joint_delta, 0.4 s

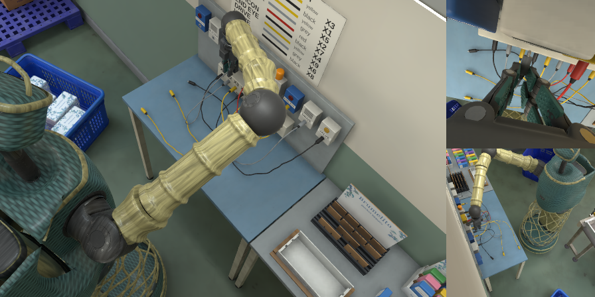R joints 124 23 50 87 -57 -70 61, 838 -91 1122, 4 -1 -100, -25 -97 0, 13. Torso joints 688. Base. Camera -39 -597 2272, 43 24 -87, 58 -81 6

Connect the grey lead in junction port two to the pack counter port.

R489496502473501493483487 B500500500
